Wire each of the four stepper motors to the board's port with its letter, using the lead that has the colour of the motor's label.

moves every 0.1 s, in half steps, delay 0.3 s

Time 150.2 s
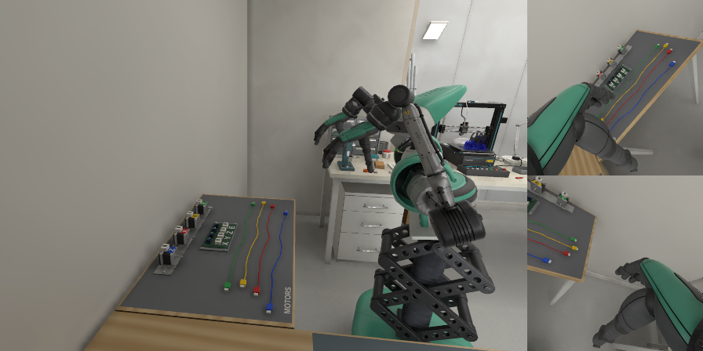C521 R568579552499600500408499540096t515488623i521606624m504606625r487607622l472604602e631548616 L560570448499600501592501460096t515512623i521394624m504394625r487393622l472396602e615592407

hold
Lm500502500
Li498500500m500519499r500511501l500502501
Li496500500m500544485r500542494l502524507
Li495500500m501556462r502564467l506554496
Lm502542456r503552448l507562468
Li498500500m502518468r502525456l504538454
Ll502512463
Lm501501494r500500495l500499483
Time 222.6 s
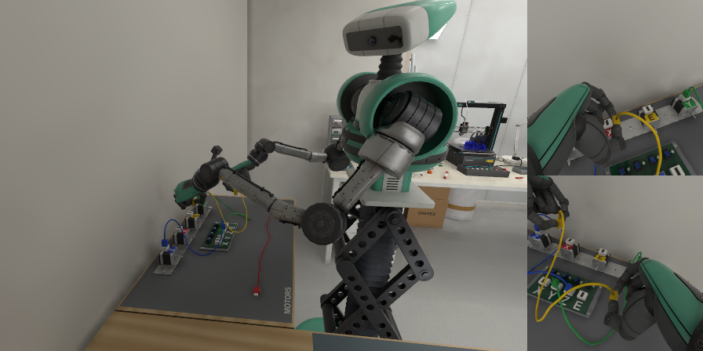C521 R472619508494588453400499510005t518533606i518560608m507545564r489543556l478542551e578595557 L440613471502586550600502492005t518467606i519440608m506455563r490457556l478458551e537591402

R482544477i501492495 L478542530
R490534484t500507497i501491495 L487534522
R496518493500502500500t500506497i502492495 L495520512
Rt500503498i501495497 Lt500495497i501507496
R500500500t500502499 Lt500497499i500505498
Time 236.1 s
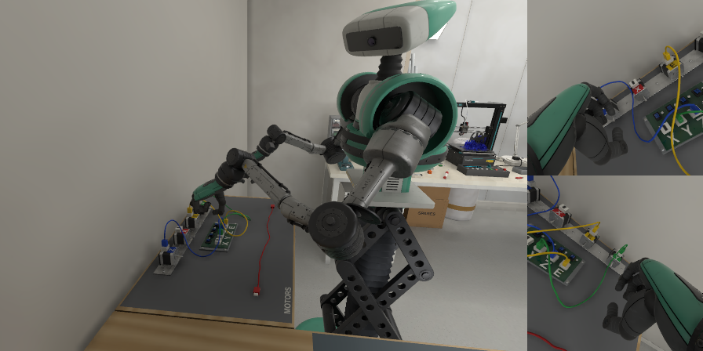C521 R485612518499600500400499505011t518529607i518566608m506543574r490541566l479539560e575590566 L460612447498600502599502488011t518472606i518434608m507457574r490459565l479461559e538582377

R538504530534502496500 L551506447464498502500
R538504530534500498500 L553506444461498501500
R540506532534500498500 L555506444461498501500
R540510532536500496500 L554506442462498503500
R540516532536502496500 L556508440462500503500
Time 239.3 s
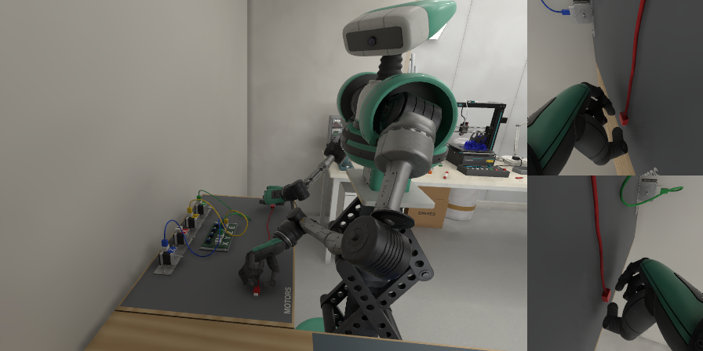C521 R509644539504560580400500506010t518529607i518565608m506543574r490541566l479539560e580591566 L497644407493560421600500490010t518471606i518435608m507457574r490459565l479461559e553584368

Rt500499499i500498499 L502502500t500501499i500502499
Rt501501498i501496498m500500498r500500498l500500498 Lt501499498i501504497m500500497r500500498l500500498
Rt501504498i501494497m500500497r500500497 Lt501497498i501506497r500500497
Rm500500497l501500497 Lm500500497l501500497
Rt500505498i501494498m500500497r500500497 Lt501495499i501506498m500500497r500500497
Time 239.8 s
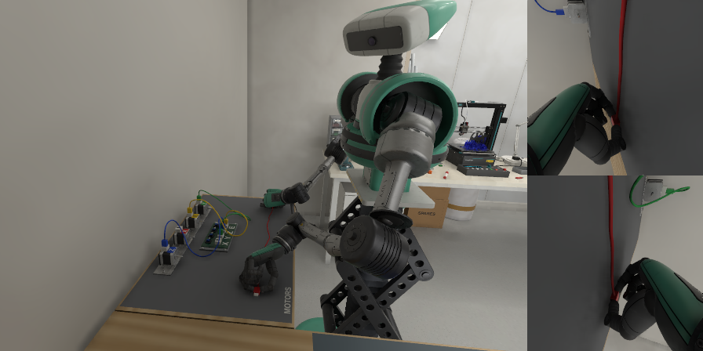C521 R509646539504560580400500505005t517532606i518561608m506543574r490541566l479539560e580591565 L497647407492560421600500490005t517468606i518439608m507457574r490459565l479461559e552584369

Rt500504499m500500497r500500497l501500498 Lm500500497r500500497l501500498
R500496500t500502499i500496499m500500497l500500498 L500498500t501494498i501507497m500500497l500500498
R500480502t501504499i501495498m500500497r499500497l500500498 L500482498t501493497i502509496m500500497r500500497l500500498
R499458502t500503499i501496498m500500497l500500498 L500462498504500499500t501492497m500500497l500500498
R499432502492500502500m500500497r500501497l500500498 L500438498512500499500t500494498i501507497m500500497r500499497l500500498
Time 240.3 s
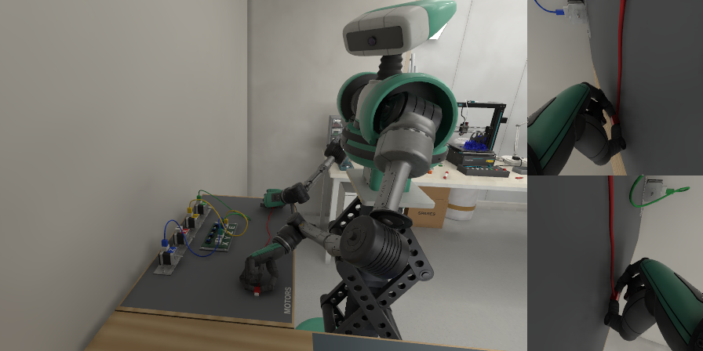C521 R509646539504561579400500505004t518533606i518560608m507543569r491541561l480539556e580591565 L497647407492561421600500490004t517467606i518440607m507457569r490459561l479460556e552584369

R496412499482500502500r500501498l500501498 L500424498522500499500t500497499i500505498m500500497l500499498
R484400493474500502500m500501498 L496418499530500497500m500499498
R470400485467502501500t500504498i500495498r500501499l500501499e483478523 L492420502534500496500t501496498r499499499l500499499
R450418473464502502500t501505497i501494497l500501499e468490505 L486428510536500498500t501495498i501507497m500499499l500499499
R436440464462500503500t500506497i501493497m500501499r500501499 L481436515536500498500t501494497r499499499
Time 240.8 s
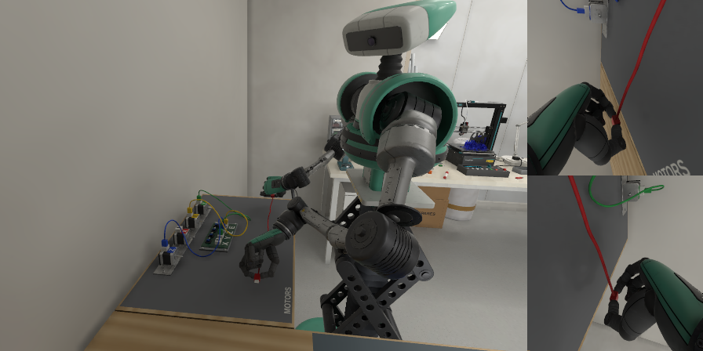C521 R508631539503567574400499505004t518533606i518560608m507543565r490541558l479540553e581587570 L497634407493569428600500490004t518467606i518440608m507457564r490459557l479460552e553579363

R428460457462500503500t500503499i501496498r499501499l500501499 L476446520536498496500t500497499i501505498r500499499l500499499
R428470457462500503500 L471456525536498496500e492470485
R431476459462500503500t500503498 L468464530536500498500t500497498r500499500e491476490
R434480462462502505500t501505498i501494497 L467470533536500498500e494482491
R436482462460502505500 L467478533536500498500
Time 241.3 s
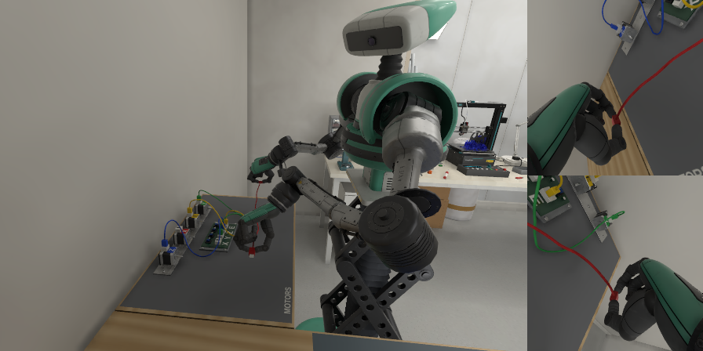C521 R494615529502588548400499506005t518533606i518560608m507545563r490542556l478542551e574586570 L492618411495589454600501491004t518467606i518440608m507455563r490458556l478458551e555568353

R436482462460500505500t501506497i501493496 L467482534536500498500
R437486459462500503500t500507497i501492496 L467486534536500498500t500496498i501506497
R438490457462500503500t501508496i502491495 L467490536536498498500i501505497
R438494455460500505500 L468498538536498498500
R438498455460500505500t501509496i502490495 L468502540536500498500
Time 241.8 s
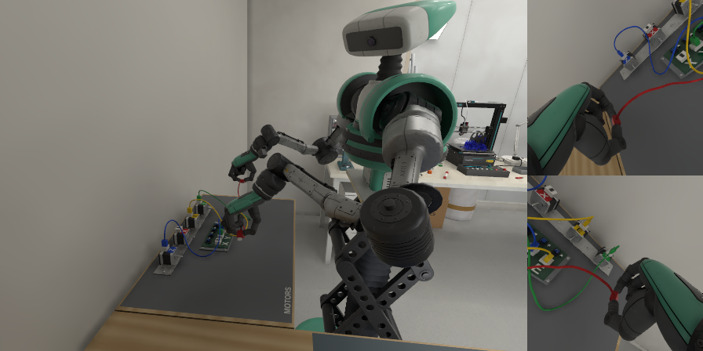C521 R477610518499599515400499506005t518533606i518560608m507545563r490543556l478542551e565590562 L484612421497599485600501491004t518467606i518440608m507455563r490457556l478458551e553564352

R439504451462502505500 L468506540536500498500
R440508446462502505500 L471512542536500498500t500495498i501506497
R437510443462500505500 L471520542536500498500t500494497i501507496
R434510439462500505500 L471524544536500498500t500493497i501508496
R432514436462502505500 L472532546536498498500t501492496i502509495
